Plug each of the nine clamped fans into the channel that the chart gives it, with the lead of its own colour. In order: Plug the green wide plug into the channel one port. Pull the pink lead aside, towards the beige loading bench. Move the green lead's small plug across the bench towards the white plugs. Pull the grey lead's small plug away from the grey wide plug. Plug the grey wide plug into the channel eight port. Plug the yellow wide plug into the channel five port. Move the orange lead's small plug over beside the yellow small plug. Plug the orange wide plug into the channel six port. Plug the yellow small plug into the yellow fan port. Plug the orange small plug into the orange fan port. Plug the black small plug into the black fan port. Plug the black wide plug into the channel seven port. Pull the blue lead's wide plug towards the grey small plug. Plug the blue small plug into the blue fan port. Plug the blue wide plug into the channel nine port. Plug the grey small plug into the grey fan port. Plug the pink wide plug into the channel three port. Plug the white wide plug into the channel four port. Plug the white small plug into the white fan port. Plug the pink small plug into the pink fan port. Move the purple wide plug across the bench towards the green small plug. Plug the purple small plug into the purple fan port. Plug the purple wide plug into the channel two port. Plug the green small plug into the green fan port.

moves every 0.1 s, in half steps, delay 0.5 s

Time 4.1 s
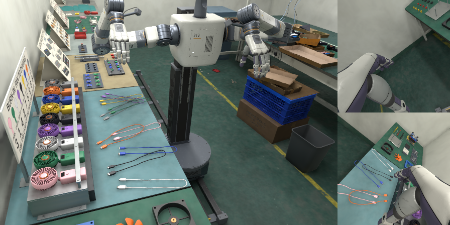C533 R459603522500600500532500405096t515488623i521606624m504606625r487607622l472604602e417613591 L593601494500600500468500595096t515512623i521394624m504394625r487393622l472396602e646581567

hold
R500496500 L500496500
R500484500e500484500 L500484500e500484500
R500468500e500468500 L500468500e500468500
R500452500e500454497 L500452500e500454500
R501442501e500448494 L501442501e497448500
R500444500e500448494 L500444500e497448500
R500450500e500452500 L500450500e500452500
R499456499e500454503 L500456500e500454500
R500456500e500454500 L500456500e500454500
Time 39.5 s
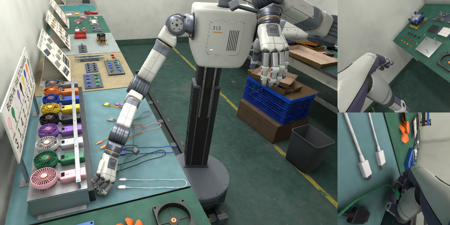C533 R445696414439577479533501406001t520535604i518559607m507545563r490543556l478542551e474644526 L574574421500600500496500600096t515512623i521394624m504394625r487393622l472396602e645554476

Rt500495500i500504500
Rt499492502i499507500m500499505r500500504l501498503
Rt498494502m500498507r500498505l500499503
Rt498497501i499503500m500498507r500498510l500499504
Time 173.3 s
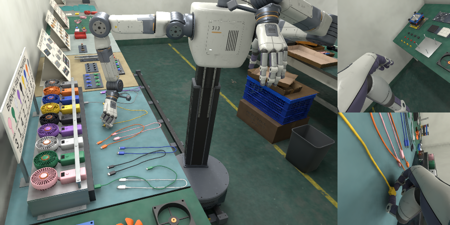C533 R430698517449581471546498411004t518533606i518560608m507546563r490543556l478542551e430577549 L573574421500600500496500600096t515512623i521394624m504394625r487393622l472396602e644554476

R500500500t502520490i504482488
Rt501510496i502490495
R500500500t500500499i500499500
Rt500498499i499502500
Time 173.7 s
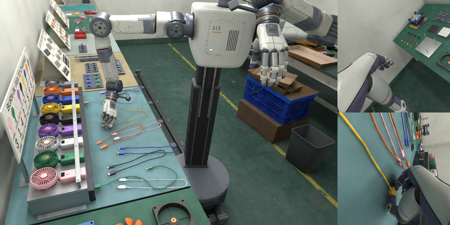C533 R430698517449581472546498411004t518533606i518560607m507546563r490543555l478542551e430577549 L573574421500600500496500600096t515512623i521394624m504394625r487393622l472396602e644554476

Rt500495500i499505500
Rt499489500i499511499m500499503r500499502l500499501
Rt499489500i499513500m500499506r500498506l501497503
Rt499492500i499509500r500499504l501498505
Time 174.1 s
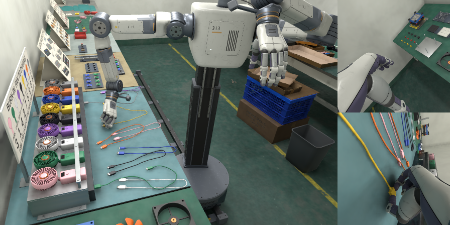C533 R430698517449581472546498411004t518533606i518560608m507546563r490543555l478542551e430577549 L573574421500600500496500600096t515512623i521394624m504394625r487393622l472396602e645554476

Rm500500506r501497504
Rm499499505r500499505l500500502
Rm499499505l500500502
Rr500501503
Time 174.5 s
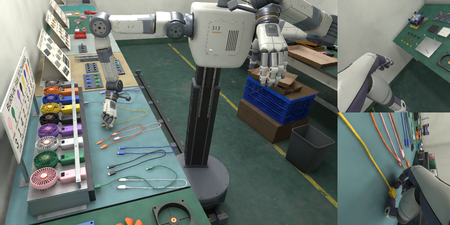C533 R430698517449581472546498411017t517524606i517568607m507545564r490542557l478541551e430577549 L573574421500600500496500600096t515512623i521394624m504394625r487393622l472396602e644554476

Rr500500502l500500502
hold
Rl501500502
hold
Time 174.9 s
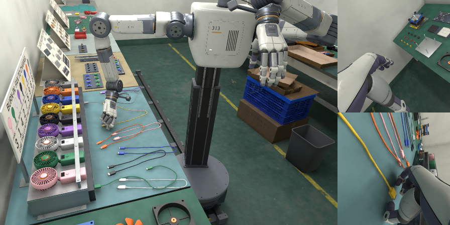C533 R430698517449581472546498411025t517519606i517574607m506544572r490540563l478539556e430577549 L573574421500600500496500600096t515512623i521394624m504394625r487393622l472396602e644554476

hold
R511476505t500504500i500495500
R523450508
R532420512t500504500i501495500
R534406513i500497500
R534394513t500503500
R533392510
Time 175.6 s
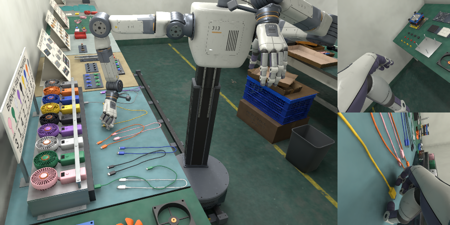C533 R430698517449581472546498411024t517519606i516574607m506543574r490540566l479539559e430577549 L573574421500600500496500600096t515512623i521394624m504394625r487393622l472396602e644554476

R531392509t500502499i501495499m500500499r500500499
R531394509t500501500i500499500m501500500r500501500
R526406509t501503499i501496499m500500499r500500499l500500499
R523422508t500500501i499502501m500500501r500500501l500500501
